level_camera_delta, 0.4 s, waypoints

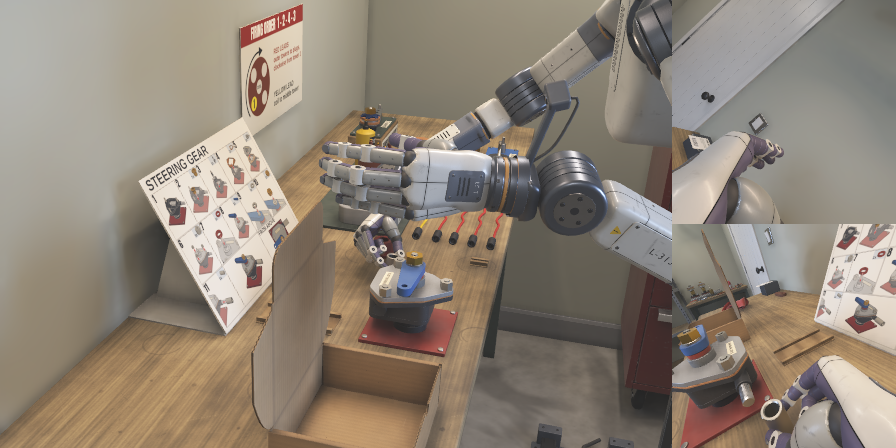R 122 675 1387, 36 59 -72, -87 -6 -49, 9, tips 15 29 124, 15 62 126, 6 44 65, -10 42 57, -22 41 52. L 41 267 839, -76 -3 65, 64 9 76, 96, tips 15 12 123, 21 -106 124, 4 -106 125, -13 -107 122, -28 -104 102. Base. Camera 725, 1 39 92, 100 -2 0

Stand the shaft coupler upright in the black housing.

R501489500496486532491t503526490i504475490m500500498r499500500l500500500 L500500500 B500500500
